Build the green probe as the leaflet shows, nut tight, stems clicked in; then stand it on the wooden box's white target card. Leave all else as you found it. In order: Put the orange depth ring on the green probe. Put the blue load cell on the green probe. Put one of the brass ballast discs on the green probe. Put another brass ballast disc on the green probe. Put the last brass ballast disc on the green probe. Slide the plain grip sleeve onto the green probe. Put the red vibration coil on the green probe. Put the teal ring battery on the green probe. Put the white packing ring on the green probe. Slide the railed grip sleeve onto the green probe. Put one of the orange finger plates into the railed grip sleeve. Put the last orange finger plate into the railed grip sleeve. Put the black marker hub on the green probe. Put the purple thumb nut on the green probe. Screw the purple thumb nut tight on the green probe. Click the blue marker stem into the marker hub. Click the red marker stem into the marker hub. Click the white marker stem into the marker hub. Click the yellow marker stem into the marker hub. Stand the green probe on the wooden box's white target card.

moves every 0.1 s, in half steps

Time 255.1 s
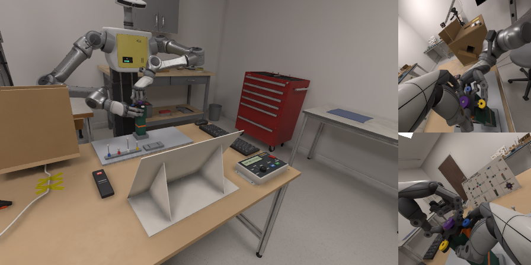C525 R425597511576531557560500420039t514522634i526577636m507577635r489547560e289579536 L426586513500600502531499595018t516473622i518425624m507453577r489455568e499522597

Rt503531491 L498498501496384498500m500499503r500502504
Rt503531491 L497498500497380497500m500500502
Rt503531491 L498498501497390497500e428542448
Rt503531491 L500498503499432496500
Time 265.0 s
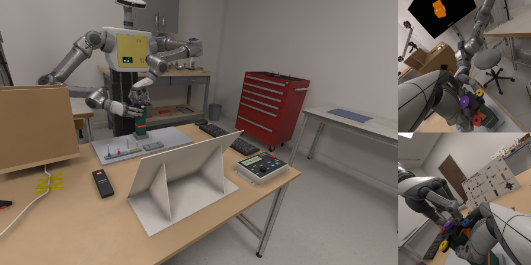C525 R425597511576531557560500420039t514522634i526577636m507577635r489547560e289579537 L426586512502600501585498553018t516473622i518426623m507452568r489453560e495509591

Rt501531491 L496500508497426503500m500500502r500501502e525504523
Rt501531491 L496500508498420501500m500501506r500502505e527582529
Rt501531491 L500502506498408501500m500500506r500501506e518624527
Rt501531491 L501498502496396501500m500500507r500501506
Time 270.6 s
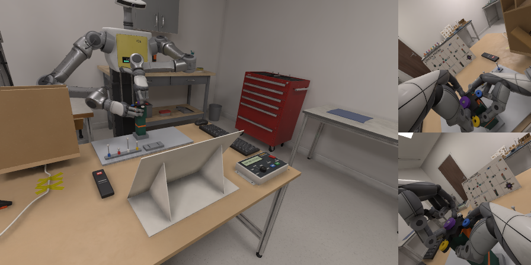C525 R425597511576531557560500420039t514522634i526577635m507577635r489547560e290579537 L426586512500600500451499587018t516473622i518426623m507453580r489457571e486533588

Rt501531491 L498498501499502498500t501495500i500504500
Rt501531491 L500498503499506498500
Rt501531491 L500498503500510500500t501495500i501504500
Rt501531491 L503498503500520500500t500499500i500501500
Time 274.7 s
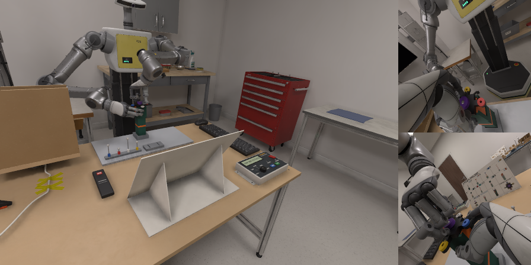C525 R425597511576531557560500420039t514522634i526577636m508577635r489547560e289579537 L426586513500600500587500451021t515475622i517423624m506453580r489457572e475523578

Rt499531491
Rt499531491 Lt500499500
Rt499531491
Rt499531491 L500498503500496500500
Rt499531491 L498498501500490500500
Rt499531491 L497498500500466500500
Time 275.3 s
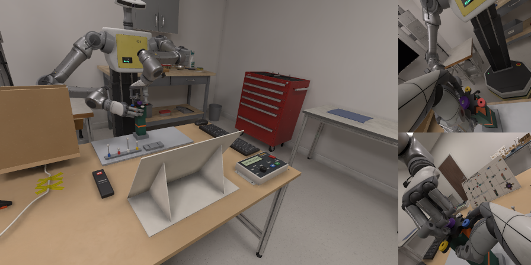C525 R425597511576531557560500420039t514522634i526577636m508577635r489547560e289579537 L426586512500600500590500456020t516475622i517424624m506453580r489457572e475523578

Rt499531491 L497498500499426498500e565498540
Rt499531491 L501498502499396498500
Rt499531491 L504496505498386501500
Rt499531491 L501496504497390503500e573460559
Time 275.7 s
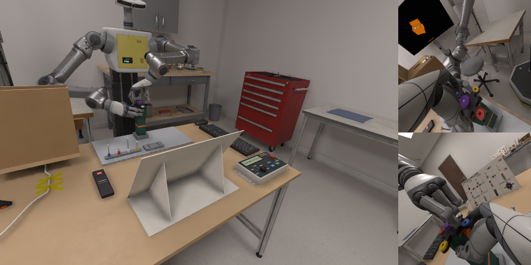C525 R425597511576531557560500420039t514522634i526577636m508577635r489547560e289580537 L427586512502600501597498525020t516475622i517424624m506453580r489457572e491520588

Rt499531491e502494493 L498496504497402503500
Rt499531491 L497496505497412503500e535480533
Rt499531491 L495502507497412503500e528562537
Rt499531491 L497498505497402503500e513606531
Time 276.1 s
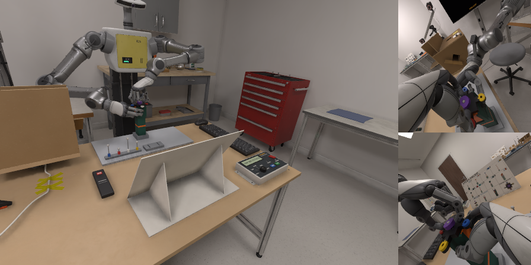C525 R425597511576531557560500420039t514522634i526577636m508577635r489547560e289579536 L426586512501600502569498573020t516475622i517424624m506453580r489457572e499518596

Rt500531491 L500498503496392501500
Rt500531491 L498496501496386498500
Rt500531491 L497498500496382498500
Rt500531491 L497498500499380498500e432550453
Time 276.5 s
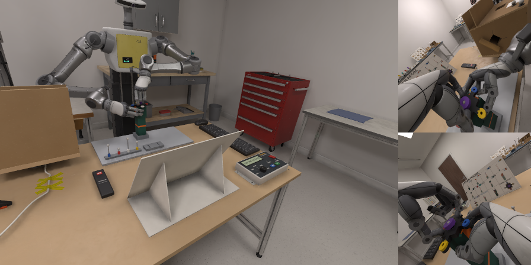C525 R425597511576531557560500420039t514522634i526577636m508577635r489547560e289579536 L426586512499600501486499599020t516475622i517424624m506453580r489457572e494536595

Rt500531491 L498498501499398498500e433520449
Rt500531491 L500496503499440496500
Rt500531491
Rt500531491 L501498504
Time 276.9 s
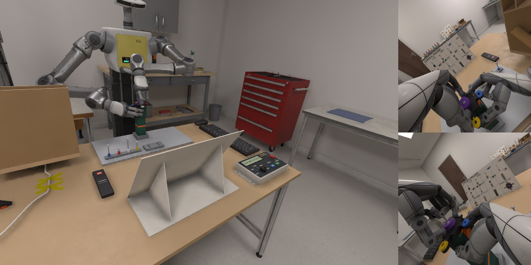C525 R425597511576531557560500420039t514522634i526577636m508577635r489547560e289579536 L426586512500600500452499587020t516475622i517424624m506453580r489457572e485539589

Rt500531491
Rt500531491 Li500501500
Rt500531491 Lt501496500i501505500
Rt500531491 L498498504500504500500t501495500
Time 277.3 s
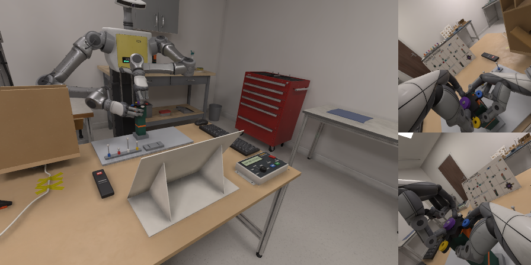C525 R425597511576531557560500420039t514522634i526577636m508577635r489547560e289579536 L426586512500600501452500588017t516473622i518426624m506453580r489457572e485539589

Rt500531491 L498498504500508500500i501505500
Rt500531491 L498498504498512501500t501495500i501505500
Rt500531491 L500498503498536501500t500501500i500505500e527486517
Rt500531491 L500498503500568500500t500498499i500503498
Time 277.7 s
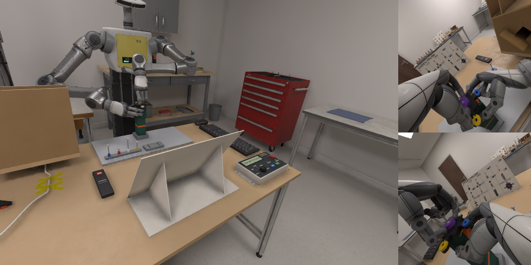C525 R425597511576531557560500420039t514522634i526577636m508577635r489547560e289579536 L425586512500600500469500595013t516471622i518430624m506453580r489457572e488538590

Rt500531491 L501498504500590500500t501493498i501507496m500500497r500500497
Rt500532491 L501498504498596501500t501488497i502511495e551460536
Rt500531491 L503496503500596503500t501489497m500500496r500500497
Rt500531491 L503496503500594503500t501490497i502511496m500500497r500500497
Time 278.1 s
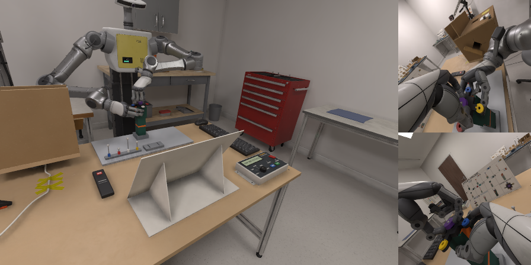C525 R425597511576531557560500420039t514523634i526578636m508578635r489547560e289579536 L425586513501600501534499594008t517467621i519432623m507453576r489457568e497529597

Rt500531491 L506496500500568503500t500490498m500500497r500500497
Rt500530491m499485495 L506494500498532504500t500491498m500500497r500500497
Rt500529491i498482495 L506496500500508503500t500492498i501508497m500500497r500500497
Rt500529491i498481495 Lt500492498m500500497r500499497
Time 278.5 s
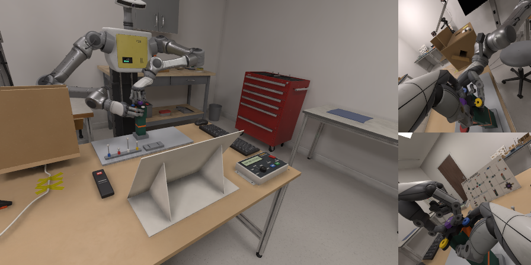C525 R425597511576531557560501420039t514524634i526579636m507579635r489547560e290579536 L425586513500600500555500584006t517465621i519434622m507453572r489456564e499523597

R500498503500500500500t500528491 Lt500493498m500500497r500499497
Rt500528492 Lt500493498m500500497
Rt500528491 Lt500491498i501510497m500499497r500499498
Rt500529491 Lt500491498
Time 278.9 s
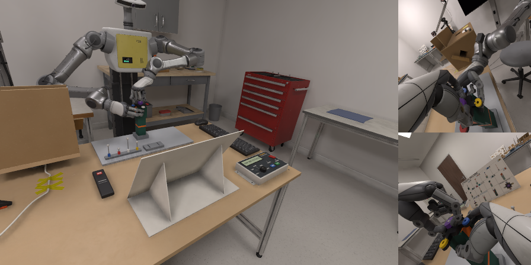C525 R425597511576531557559501420039t514524634i526579636m507579635r489547560e290579536 L425586513500600500555500584005t517465621i519434623m507452569r489455561e499523597

Rt500528491 Lt500491497r500499499
Rt500515497i499490498m499492498 L504496502t500496499i501505498
R497498505497498500500t500499500i500499500m500499500 Lt500501500i500500499m500501501r500501501
R495498507i500501500m500501500 Li500499500r500501501
R493496504t500499500 L503494500t500501500
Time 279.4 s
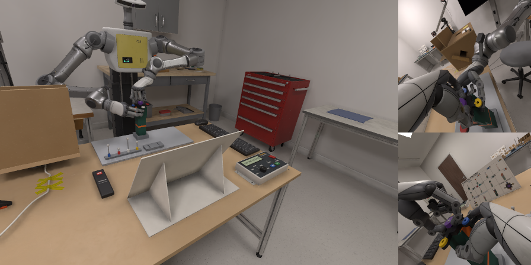C525 R425597511576531557560501420043t514522634i526581636m507581636r489547560e289579536 L425586513500600500555500584008t517466622i518433623m507453569r489455561e500523597

R490494498i500499500m500500499 L503490500i500499500
R484490493t500499500i500499500 L501484502t500501499
R476488487t499495500i500503500m500503500 L506472500t499505499i499495499
R468484480t499494500i499505499m500506500r500498505 L512458495t499508500i499493499m500500505r500501505
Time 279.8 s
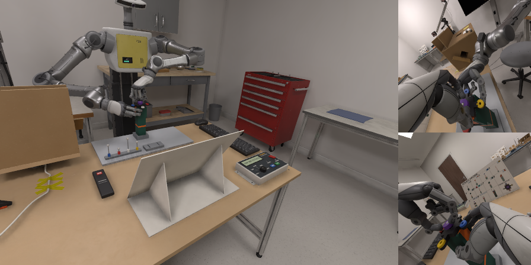C525 R422595509576531557560500420046t514521634i526583636m507582635r489547560e286574534 L426583512500600500554500584011t517468621i518430623m507453569r489455562e500521597

R463484468497502503500i499504499 L524456498501494502500t499508501i499493500m500500507r500501506
R460484455494502508500i499501499m500502500r500499506 L539466506502482506500t499504501i499497501m500500507r500501506
R466490447489504517500i500499500m500499500r500499506 L549482519505472509500m500500506r500500505
R484496443482508525500 L553494526505466512500m500500504
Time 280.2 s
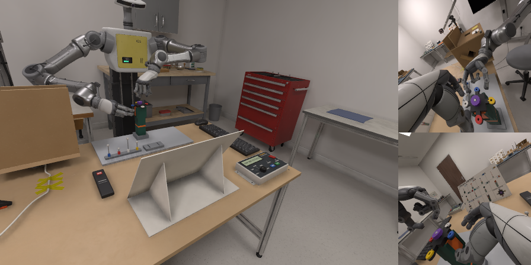C525 R414593500575538554559500419054t513516634i525586635m507587635r489545568e281564528 L433577513496600502545500589021t515475622i517424624m507453577r490457569e504518602

R496504443479510531500r500499504 L550502529505464512500
R501506442477512532500 L549504530503462510500m500500501r500500501
R500506440479512534500 L547504531503464510500m500500501
R499508443479512534500 L547504531502464512500e526516546
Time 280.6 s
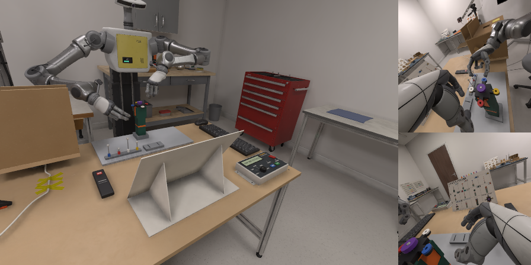C525 R413596487568561542552501415054t513516634i526586635m507586635r489544571e285566527 L442577518488599502520500598020t515475622i517424624m507453580r489457571e510523612

R502508443479512534500 L550504531503464513500e524516548
R502510443480512535500 L550504531500464513500
R501512445481512537500 L550504531500464513500
R498516444481512537500 L548506533499464511500
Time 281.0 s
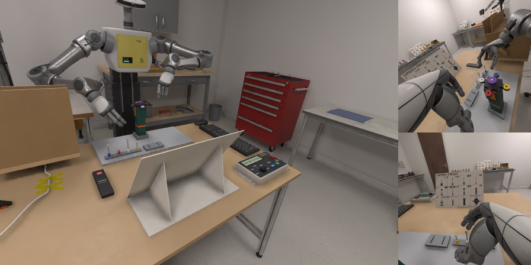C525 R412599475555578529546501411054t513516634i526586635m507586635r489544571e293565521 L451578523479598499498500600020t515475622i517424624m507453580r489457571e515527623

R495522447481510537500 L547504531499464511500
R490526448481510537500 L547504531497464513500
R486534449482512538500 L548504533497464513500
R482542450482512538500 L547506534496464511500
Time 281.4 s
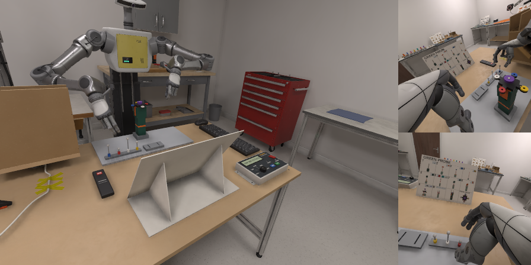C525 R409605462532594514538500408054t513516634i526586635m507586635r489544571e302563516 L462579530471595491469500595020t515475622i517424624m507453580r489457571e518533634

R474550451485510538500 L547506534496464511500e508522550
R469560453487510537500 L545506532495464509500e507520549
R467560460489510533500 L539504528495468509500
R467556470489508527500 L532504523495474507500
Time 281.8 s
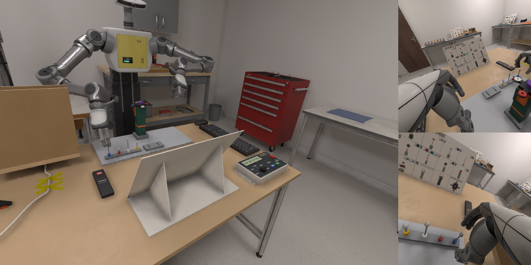C525 R403617451508600504531501405054t513516634i526586635m507586635r489544571e310564514 L471580535468592480446500584020t515475622i517424624m507453580r489457571e520537644

R475538482493504519500 L518502516497484505500
R488520495495502509500 L508500509498492501500
hold
hold
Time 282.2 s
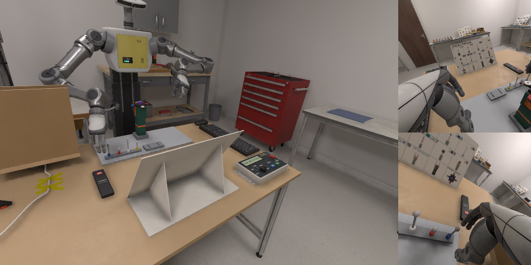C525 R399622448500600500529500404054t513516634i526586635m507586635r489544571e312565514 L473580537468591476440500580020t515475622i517424624m507453580r489457571e520539647

hold
R505506503t500503500i500496500m500496500
R512510505t501507500i500493500m500493500
R515512506t502510500i500490500m500490500
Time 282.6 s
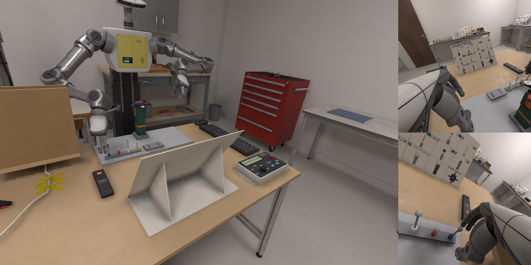C525 R401624449500600500529500404044t514520634i526580636m507581635r489544571e313566514 L473580537468591476440500580020t515475622i517424624m507453580r489457571e520539647

R515512506t502511500i500489500m500490500
R514512507t501509501i500495500m500495500
R514512507t500502501i500495500m500495500
R512512505t500502500i500497500m500496500
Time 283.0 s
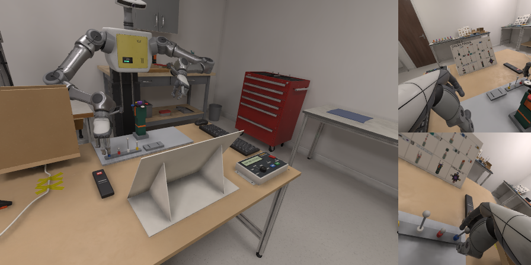C525 R404627450500600500529500404027t515529635i526572636m507572635r489544571e316568515 L473580537468591476440500580020t515475622i517424624m507453580r489457571e520539647

R511512504t500503499m500498499
R505512503t501513497i499494498m500495498r500500498e512502498
R503512503t500500499i500499500m500499500r500499500
R501512502t500505499i500497500m500497500r500500499
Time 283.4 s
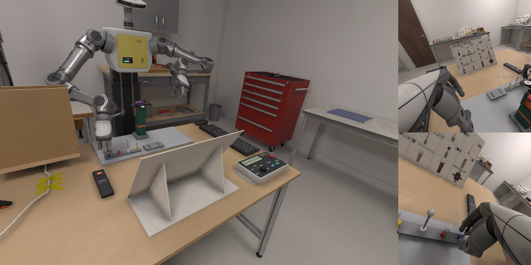C525 R405630450500600500529500404017t516535633i525568635m507569635r489543571e318569515 L473581537468591476440500580020t515475622i517424624m507453580r489457571e520539647

R501510502t499495501i500502501m500501501r500500501
R500506503
Ri500502500
hold
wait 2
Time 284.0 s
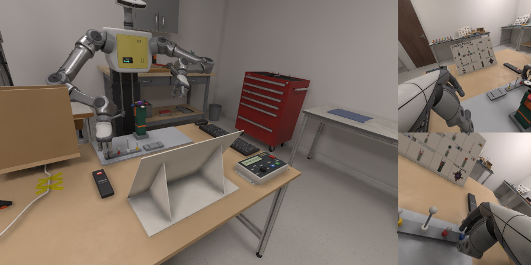C525 R405631450500600500529500404021t516532634i525569635m507569635r489544571e318570515 L473580537468591476440500580020t515475622i517424624m507453580r489457571e520539647

hold
R498496501
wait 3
Rt500502500i500497500m500497500
Rt501504500i500495500m500495500
hold
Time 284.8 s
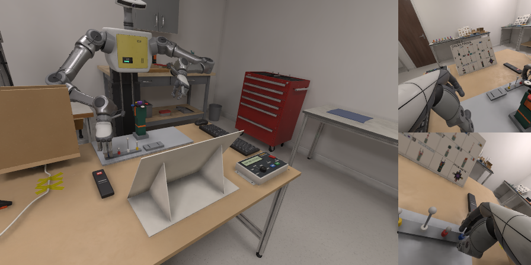C525 R405631450500600500529500404019t516533634i525568635m507568635r489544571e318570515 L473580537468591476440500580020t515475622i517424624m507453580r489457571e520539647

Ri500495500m500495500
Rt500502501i500495500m500495500
Rt500502501i500495500m500495500
Rt501503500i500495500m500495500
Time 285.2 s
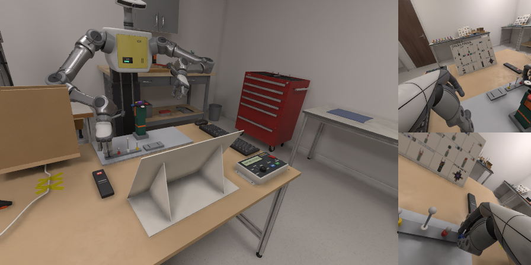C525 R405631450500600500529500404008t516536635i526561636m507560635r489544571e318570515 L473580537468591476440500580020t515475622i517424624m507453580r489457571e520539647

Rt501506500i500495500m500495500
Rt500503499i500499499m500499499
R498498501t501509497i499497498m499497497r500500499
Rt501514495i498495497m499495496r500500497
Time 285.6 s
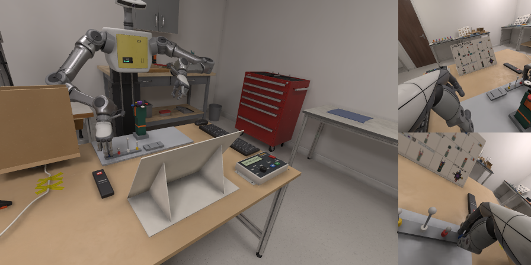C525 R405631450500600500529500404005t516538634i526559635m507559635r489544571e318569515 L473580537468591476440500580020t515475622i517424624m507453580r489457571e520539647

Rt501515495i498493498m499493497
R498492501t501513496r500500497
R498484501t500508498i499494498m500496499r500500497
R500470503t500508498m500496498r500500497
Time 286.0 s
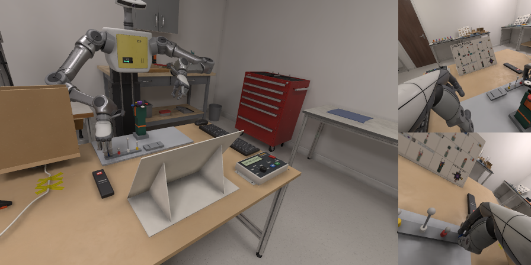C525 R405630450500600500529500404003t517540634i526559636m506558635r489544567e318569515 L473581537468591476440500580020t515475622i517424624m507453580r489457571e520539647

R501456504t500508498r500500497
R504444517500494500500t500509497r500501497
R508440538500486500500t500509497r500501497
R512438558501480502500t500510497r500501497
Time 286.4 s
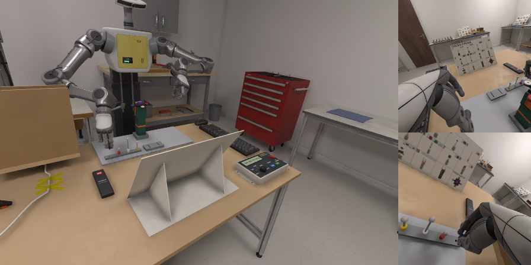C525 R405622452500600500532500405003t517539634i526559635m506558635r489544564e315566513 L473581537468591476440500580020t515475622i517424624m507453580r489457571e520539647

R511440566501478502500t500511497i498494498m500495498e475474489
R514440569502476499500t500512496i498493497r500501498e478472490
R514442569502476499500t500513495m500494497
R515442571501476502500t500512496r500502499
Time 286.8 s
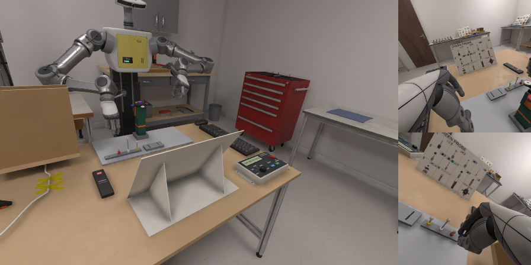C525 R408610465500600499546499411003t517540634i525559635m507559635r489545561e309561512 L473580537468591476440500580020t515475622i517424624m507453580r489457571e520539647

R516442572501474502500t500512496
R515440571503474500500t500512496
R515440571503476500500t500512496
R515440571503476500500t500512496
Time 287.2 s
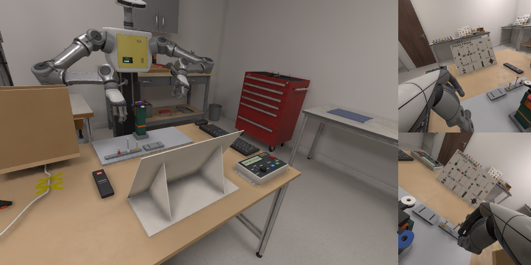C525 R412596481500600500562500422003t517540634i526559635m507558635r489547560e307556510 L473581537468591476440500580020t515475622i517424624m507453580r489457571e520539647

R514442569501476502500t500512496
R515442571501474502500t500512496
R515442571502474499500t499512496e511470483
R515440568502476499500t499512496
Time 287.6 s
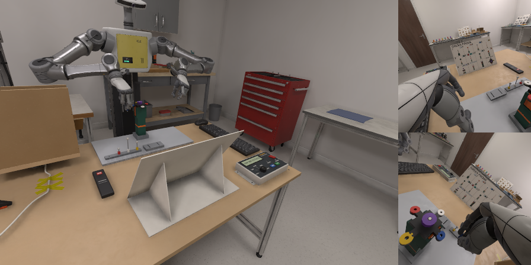C525 R415585495500600499575499434003t517540634i526559635m507558635r489547560e308551507 L473581537468591476440500580020t515475622i517424624m507453580r489457571e520539647

R514442567501476502500t499512496
R512462558501480502500t499512496
R508494540503486500500t499512496
R505512522t499512496
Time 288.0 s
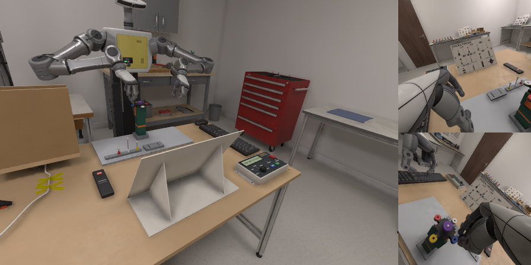C525 R417577505500600499583500444003t517540634i526559635m507558635r489547560e310548505 L473580537468591476440500580020t515475622i517424624m507453580r489457571e520539647

R502508509t499512496
Rt499512496
Rt499512496
Rt499512496
R498500501t499512496
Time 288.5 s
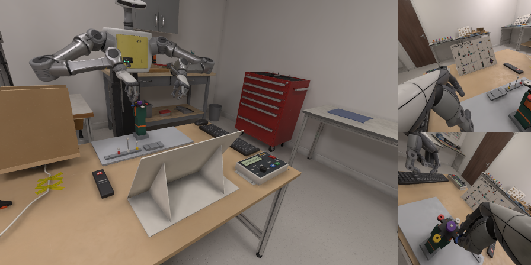C525 R418579507500600501584500445003t517540634i526559635m507558635r489547560e311549506 L473580537468591476440500580020t515475622i517424624m507453580r489457571e520539647

R500504500499498498500t499512496
R500506500t499512496
R498506501t498512496
R498506501t498512496
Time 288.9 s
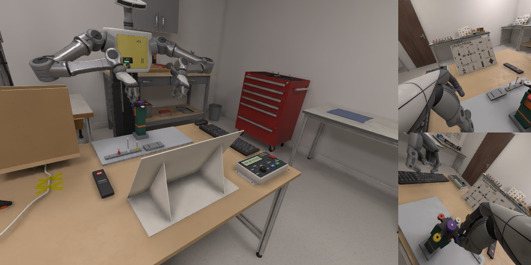C525 R418581507500600500584500446003t517540634i526559635m507558635r489547560e310550506 L473580537468591476440500580020t515475622i517424624m507453580r489457571e520539647

R500506503t498512496
R500504503t498512496
Rt498512496
R498500501t498512496
Rt498512496
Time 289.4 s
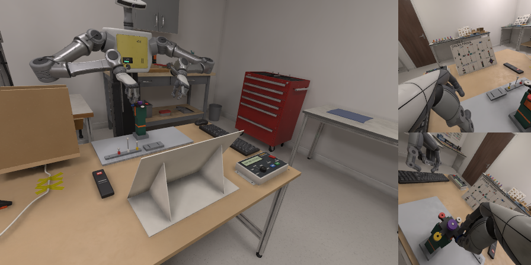C525 R418582507500600500584500446003t517540634i526559635m507558635r489547560e310551506 L473580537468591476440500580020t515475622i517424624m507453580r489457571e520539647

Rt498512496
R500500503t499518493i498490496m499491495
R500506503t499520493i498489496m499490495
R500510503499500498500t499520493
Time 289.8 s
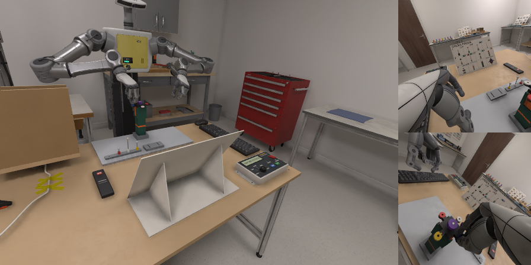C525 R418583507501600500584500446001t517540634i526558635m506558635r489547560e310551507 L473580537468591476440500580020t515475622i517424624m507453580r489457571e520539647

R500510503500500497500t499519493
R500510503t499519492
R500514503503500497500t499520492
R501516502t499519492
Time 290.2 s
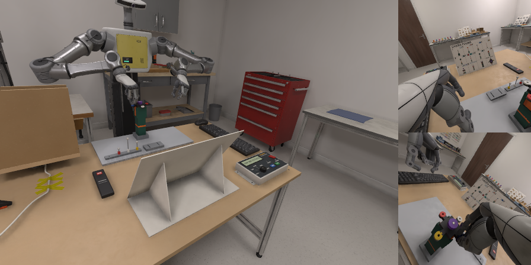C525 R418583507503600501584498446001t517540634i526557635m506557634r489547560e309552507 L473580537468591476440500580020t515475622i517424624m507453580r489457571e520539647

R500518503t499519493
R501518504t498520493m500492496
Rt502521492
Rt502521492
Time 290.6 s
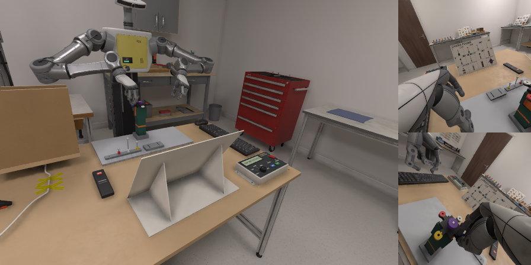C525 R418584506503600500584497446001t517540634i526557635m507557634r489547560e308553508 L473580537468591476440500580020t515475622i517424624m507453580r489457571e520539647

Rt502521492
Rt502521492
R501512504t501511496i498496498m500496498
R501502504t500499500i500499500m500499500
R501498504i500501500m500501500
hold
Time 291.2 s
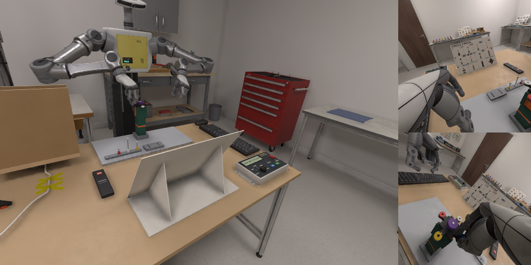C525 R418583506503600501584498446004t516537634i526558635m507557634r489547560e309552507 L474581537468591476440500580020t515475622i517424624m507453580r489457571e520539647

R500496506t500501500i500501500m500502500
R498490504t500500499i500502500m500502500
R496484498t499496500i500506500m500506501
R492476491t499492500i500511500m500512501r500498505
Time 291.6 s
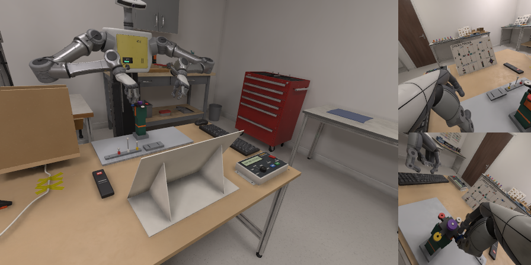C525 R418582506503600501584498446011t516535634i526562635m507562634r489547560e309551507 L473580537468591476440500580020t515475622i517424624m507453580r489457571e520539647

R485478476500502500500i499510500m500511501
R478490456500504500500t499497500i499505500m500505500r500499506
R477516438500508500500t500501500m500500501r500499506
R482544429498512501500r500499505
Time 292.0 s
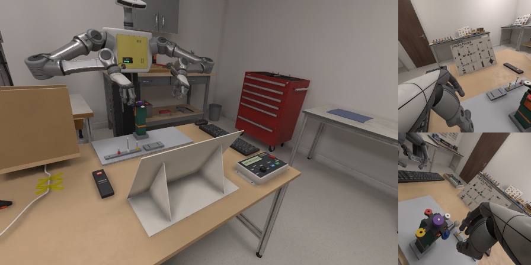C525 R414581498503600501583499444023t515531634i526570635m507570635r489545567e304548507 L473580537468591476440500580020t515475622i517424624m507453580r489457571e520539647

R488566424498516501500r500499504
R491574424498516501500r500499502
R491574424498516501500
R491574424497518500500e512528511
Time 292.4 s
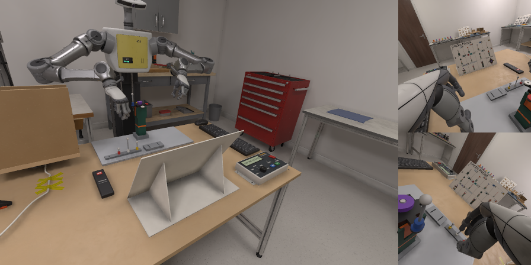C525 R412597480501600501575500434021t516532634i526570635m507569636r489543571e304553509 L473580537468591476440500580020t515475622i517424624m507453580r489457571e520539647

R491574424497518500500
R491574424497516500500
R491574424498516501500
R493572423498518501500
